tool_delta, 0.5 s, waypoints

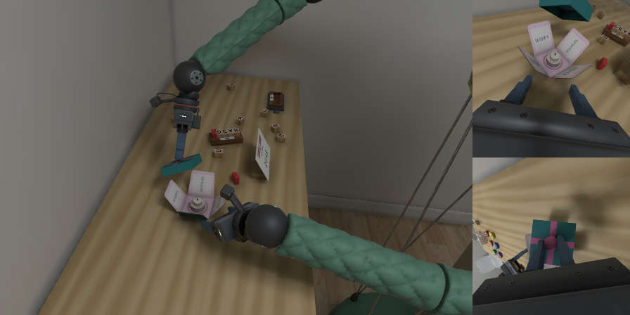R -123 593 739, -10 85 -52, -7 52 85, 25. L -8 667 584, -48 62 63, 79 0 61, 74. Base. Camera 717, 3 63 78, 100 -5 0

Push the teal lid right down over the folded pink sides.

R497507515499502500496 L503501504 B500500500
